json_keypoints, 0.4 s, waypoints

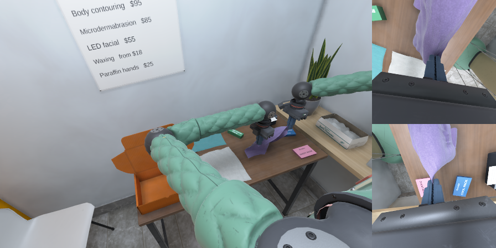R 591 -378 167, -8 12 -99, 99 -8 -8, 2. L 593 -181 141, 0 -1 -100, -99 -11 0, 1. Base. Camera 100 354 856, 74 -22 -64, -38 -92 -12
{"right": {"points": [600.1, -392.0, 285.3, 580.2, -376.8, 167.4, 602.0, -378.6, 165.6]}, "left": {"points": [593.7, -180.7, 260.9, 582.7, -182.5, 140.9, 603.9, -180.1, 140.8]}, "base": [0.0, 0.0, 0.000]}

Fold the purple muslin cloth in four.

{"right": {"points": [574.7, -354.1, 326.3, 558.4, -346.9, 207.0, 583.5, -348.8, 206.1]}, "left": {"points": [586.7, -145.3, 300.9, 576.1, -145.8, 180.9, 596.1, -146.1, 180.8]}, "base": [0.0, 0.1, 0.000]}
